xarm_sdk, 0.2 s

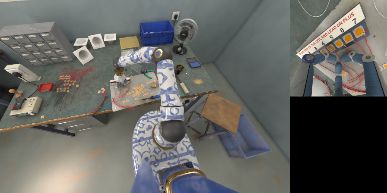R 550 237 774, 2 14 -99, -92 -39 -7, 14, tips 0 -15 133, 13 8 133, -13 7 132. Base. Camera 4 137 1480, 48 -11 -87, -22 -98 0
arm.set_servo_cartesian([550.3, 237.4, 774.1, -175.9, 7.3, -66.5])
arm.set_gripper_position(83)
arm.move_thumb(0.0, -14.8, 133.0)
arm.move_index(13.5, 7.8, 132.7)
arm.move_middle(-12.5, 7.2, 132.4)
base.move(0.0, 0.0, 0.0)

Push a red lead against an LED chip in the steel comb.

arm.set_servo_cartesian([550.5, 238.4, 768.2, -175.9, 7.3, -66.5])
arm.set_gripper_position(86)
arm.move_thumb(0.0, -14.3, 133.1)
arm.move_index(13.7, 7.7, 133.0)
arm.move_middle(-12.4, 7.1, 132.6)
base.move(0.1, 0.1, 0.0)
